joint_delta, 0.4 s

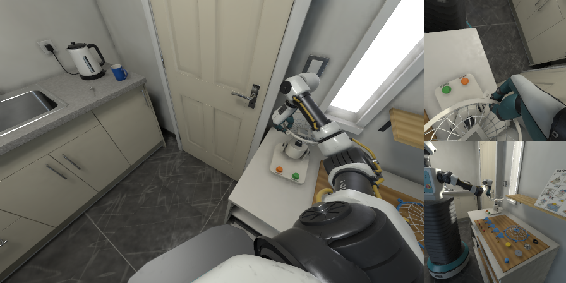R joints 22 60 88 65 -107 -64, 377 -572 216, -21 -46 -86, 38 77 -51, 0, tips 17 40 123, 24 47 125, 7 45 124, -11 43 56, -22 42 51. Torso joints 385. Base. Head -26 47. Camera 71 -41 705, 60 -30 -74, -44 -90 0

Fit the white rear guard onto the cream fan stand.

R465455489423542531501t501513495i497493497m498493496r500500500l501500500 B500500500
